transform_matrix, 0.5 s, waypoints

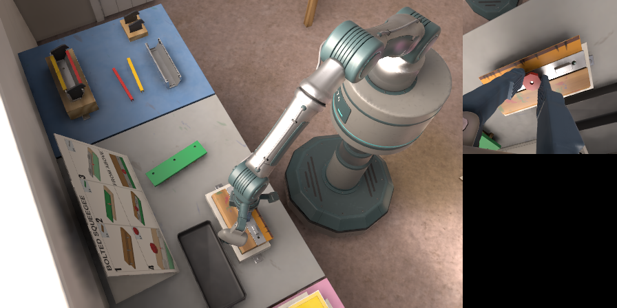R 560 401 910, 0 1 -100, 31 95 1, 28. Base. Camera 665 822 2111, -7 -46 -88, -99 12 1
matrix: -0.949 0.314 0.000 0.560 0.314 0.949 0.006 0.401 0.002 0.005 -1.000 0.910; gripper: 0.028
base: 0.000 0.000 0.000

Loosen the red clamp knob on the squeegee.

matrix: -0.674 -0.739 -0.002 0.544 -0.739 0.674 0.006 0.396 -0.004 0.006 -1.000 0.910; gripper: 0.000
